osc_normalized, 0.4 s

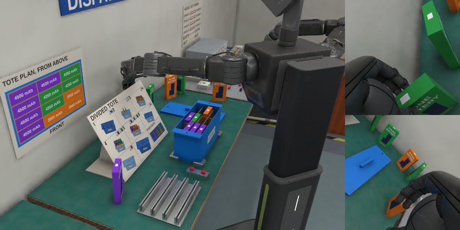R 483 -199 303, 0 0 -100, 65 76 0, 36, tips 12 15 105, 20 64 105, 5 64 106, -8 34 55, -18 32 50. L 637 442 140, -10 1 -99, -98 15 10, 19, tips 13 -21 105, 20 -53 106, 5 -53 106, -8 -34 55, -18 -33 50. Base. Camera -865 821 839, 82 -33 -47, -37 -93 2

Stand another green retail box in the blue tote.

[0.000, 0.000, 0.000, 0.000, 0.000, 0.000, 0.10, 0.000, 0.000, 0.000, 0.000, 0.000, 0.000, 0.000, 0.000, 0.000, 0.000, 0.000, 0.000, 0.000, 0.000, 0.000, -0.003, -0.003, -0.001, 0.000, 0.000, 0.000, 0.94, 0.012, -0.111, -0.041, -0.006, 0.052, -0.023, 0.000, 0.041, -0.024, 0.000, 0.000, -0.020, 0.005, -0.003, -0.021, 0.000, 0.000, 0.000]
